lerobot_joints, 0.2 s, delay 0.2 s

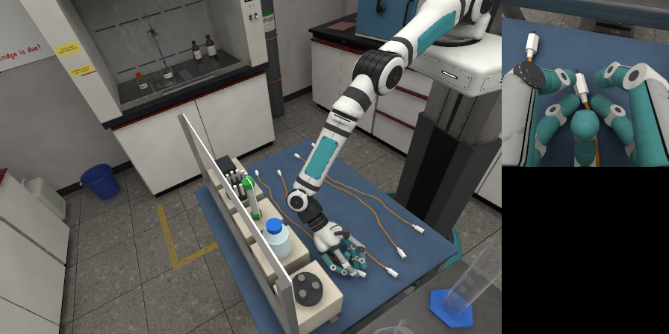R joints -21 98 43 61 66 7, 560 402 15, -36 71 -60, 74 -17 -65, 26, tips 0 -28 146, 27 -9 147, 8 11 146, 12 -17 93, -13 -5 147. Torso joints 928. Base. Camera 799 718 775, -4 -75 -66, -96 20 -18
{"j1.pos": -20.6, "j2.pos": 97.9, "j3.pos": 43.1, "j4.pos": 60.8, "j5.pos": 65.6, "j6.pos": 7.3, "grip.pos": 16, "thumb_x.pos": 0.0, "thumb_y.pos": -28.4, "thumb_z.pos": 146.4, "index_x.pos": 27.3, "index_y.pos": -8.6, "index_z.pos": 146.9, "middle_x.pos": 8.2, "middle_y.pos": 11.0, "middle_z.pos": 146.2, "ring_x.pos": 12.1, "ring_y.pos": -16.9, "ring_z.pos": 93.1, "little_x.pos": -12.8, "little_y.pos": -4.9, "little_z.pos": 146.8, "t1.pos": 927.6, "forward.pos": 0.0, "left.pos": 0.0, "turn_left.pos": 0.0}

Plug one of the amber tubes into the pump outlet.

{"j1.pos": -20.6, "j2.pos": 97.7, "j3.pos": 43.5, "j4.pos": 60.9, "j5.pos": 65.5, "j6.pos": 7.1, "grip.pos": 15, "thumb_x.pos": 0.0, "thumb_y.pos": -28.0, "thumb_z.pos": 146.3, "index_x.pos": 27.2, "index_y.pos": -8.5, "index_z.pos": 146.9, "middle_x.pos": 5.2, "middle_y.pos": 8.0, "middle_z.pos": 146.2, "ring_x.pos": 11.7, "ring_y.pos": -16.7, "ring_z.pos": 93.4, "little_x.pos": -8.7, "little_y.pos": -1.8, "little_z.pos": 146.7, "t1.pos": 927.5, "forward.pos": 0.0, "left.pos": 0.1, "turn_left.pos": 0.0}
